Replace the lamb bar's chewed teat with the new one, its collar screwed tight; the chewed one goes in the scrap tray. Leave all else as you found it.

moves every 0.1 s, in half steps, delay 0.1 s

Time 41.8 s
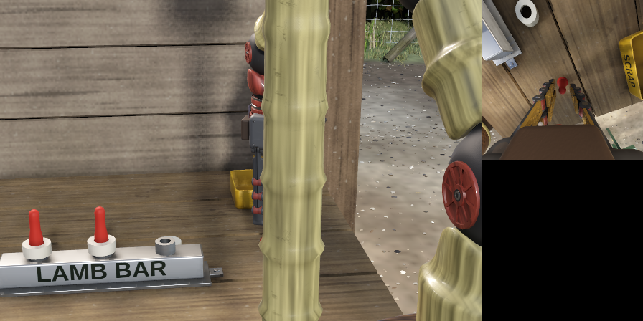C519 R514634573500600499527500596031e535505489

hold
hold
hold
hold
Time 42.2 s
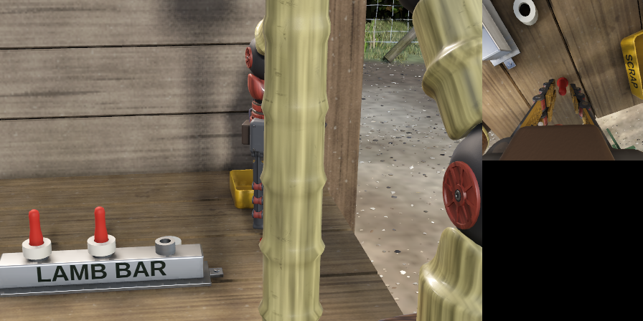C519 R514636572500600500527500596031e535505489

hold
R502496500
hold
hold
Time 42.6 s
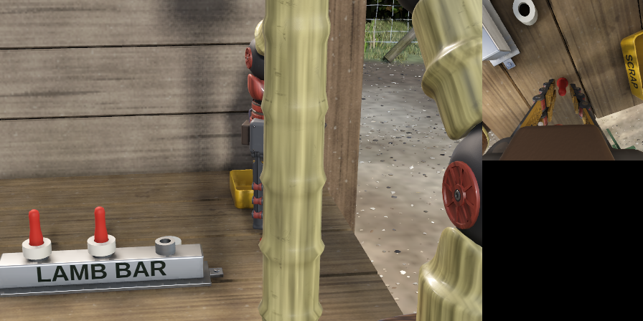C519 R514636573500600500527500596031e535505489

hold
R502496498500500500477
hold
hold
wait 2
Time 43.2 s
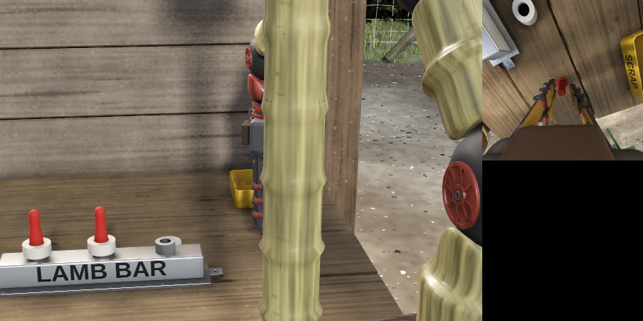C519 R514636573500600500527500596028e535505490

hold
hold
hold
R500482496500494500500
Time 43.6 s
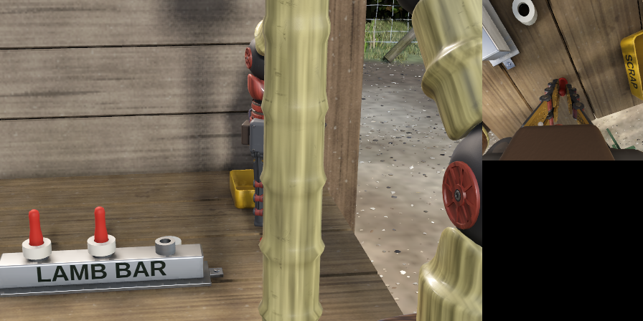C519 R514636573500600500527500596013e535505490

R498454496500486500500
R487432489502476500500
R472426476500464500500
R453436457500454500500
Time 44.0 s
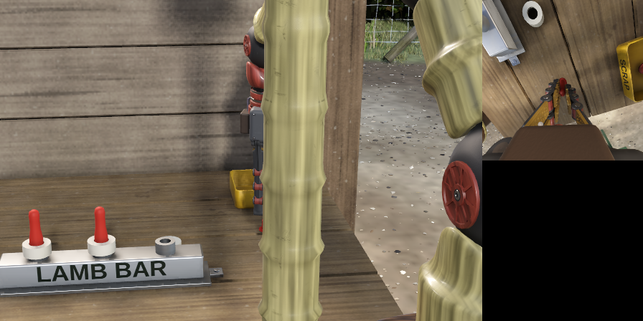C519 R513629572500600500518499598011e535501487

R434448449500448500500
R421460438498444500500
R413460434498440500500
R411458432498438500500
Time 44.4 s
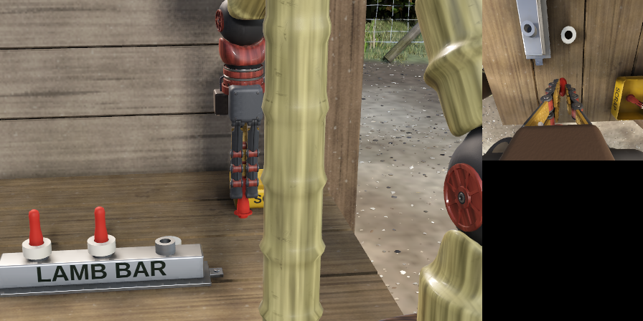C519 R500618563500600501483499599011e530492479

R411456430500438502500
R417460434500442502500
R430466443498450502500
R443482456498458500500
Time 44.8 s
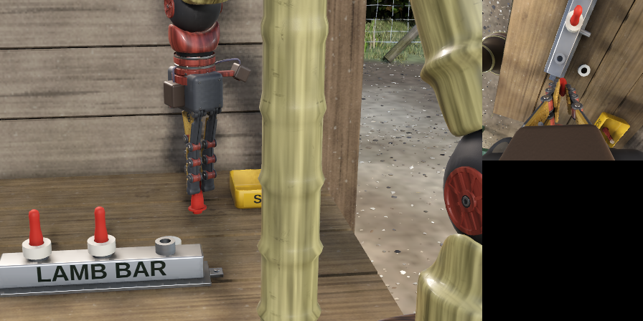C519 R483612551500600501448499585011e522486469

R457504465498464500500
R472524476500472500500
R489536487500484502500
R498530494500492502500
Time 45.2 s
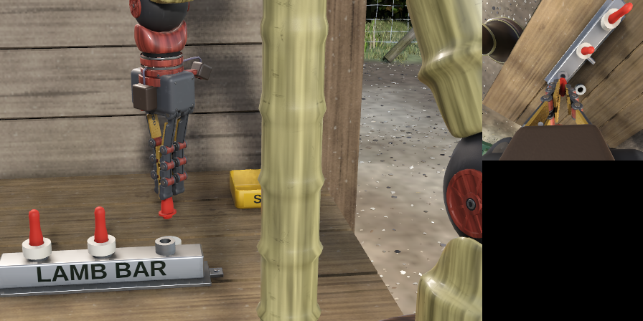C519 R471611543501600500424500565011e518486466

R504516496
R502500498
hold
hold
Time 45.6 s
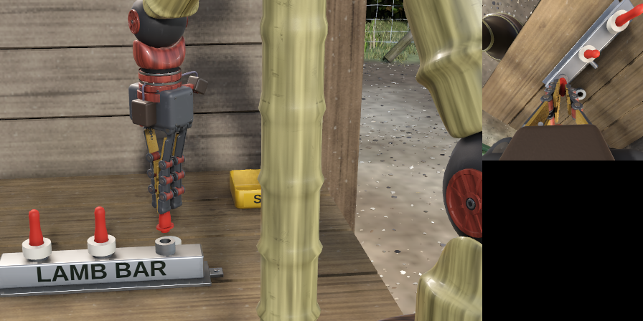C519 R471616542500600500422500562011e517487467

hold
R502502498
R502506498
R502508498
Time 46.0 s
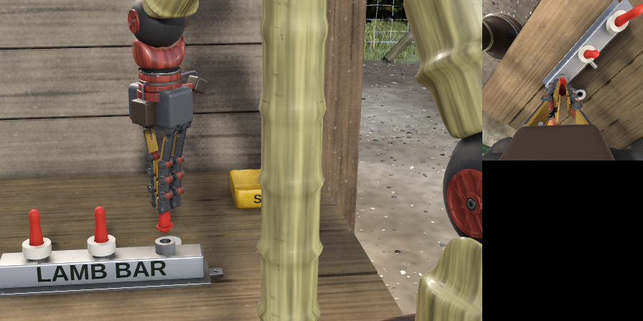C519 R471616542500600500422500562011e517488467

R500506498
R500506498
R502508498
R504508498
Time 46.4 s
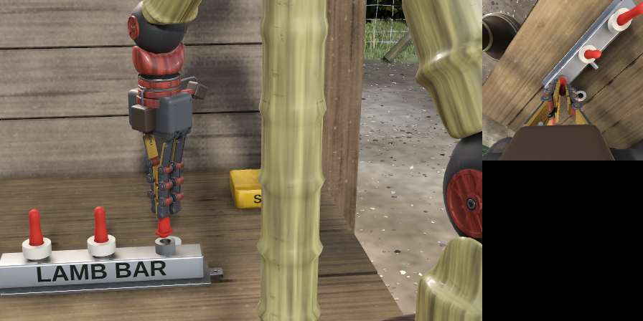C519 R470618542500600500422500562011e516489468

R504508498
R502506498
R502506498
hold
